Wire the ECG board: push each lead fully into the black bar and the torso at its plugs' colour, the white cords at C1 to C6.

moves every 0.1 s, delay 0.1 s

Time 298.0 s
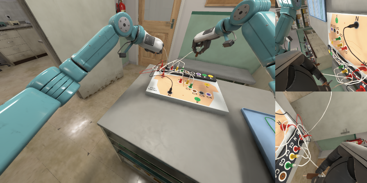C543 R589544383533587537429497570000t516536624i517558625m507545563e602534288 L527540372532556576408500540000t515464624i516442625m506455563e443540304 E500543

R505537514 L516521501
R502540512501500500500 L510514501
R499536508 L505506500
R498529504501499500500 L502502500
R498519501
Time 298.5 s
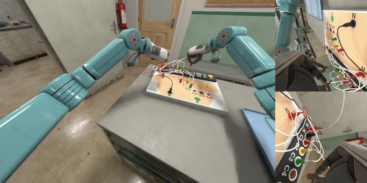C543 R591563389533587538429496570000t516536624i517558625m507545563e600543289 L534549372532556577408500539000t515464624i516442625m506455563e447545303 E500543

R499511501
hold
hold
hold
R500500500
R500502500
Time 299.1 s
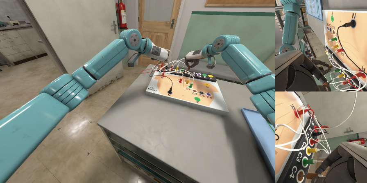C543 R591569390532586539428495569000t516536624i517558625m507545563e600546288 L535549372532556577408500539000t515464624i516442625m506455563e447545303 E500543

R500504500501500499500
R500506500
R500506500
R500506500
R500506500
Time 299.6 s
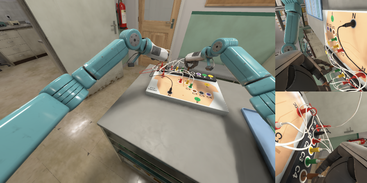C543 R591571390533586540428496569000t516536624i516558625m507545563e601547288 L534549372532556577408500539000t515464624i516442625m506455563e447545303 E500543

R501506500
R501507500
R501507500t503514495
hold
hold
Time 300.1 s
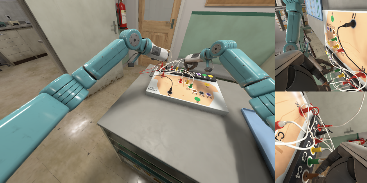C543 R591573390533586540428495569000t515537624i516558625m507545563e601549287 L535549372532556577408500539000t515464624i516442625m506455563e447545303 E500543

hold
R500502500t502509498i501490497 L500500500
R500500500498501500500t500501500i500498500
R501497501496501501500t500499500i500501500
R501494502494500502500t500499500i500501500
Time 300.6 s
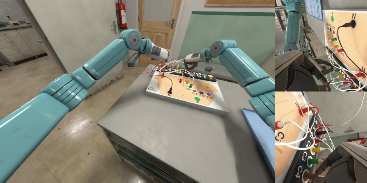C543 R591572390533586538429496570002t515535624i516559626m507545563e601548288 L534549372532556577408500539000t515464624i516442625m506455563e447545303 E500543

R501493502493500502500t500498499i500502499
R500493502493500502500
hold
R499499500t500499500i500501500m500500503
Rt500499501m500499507
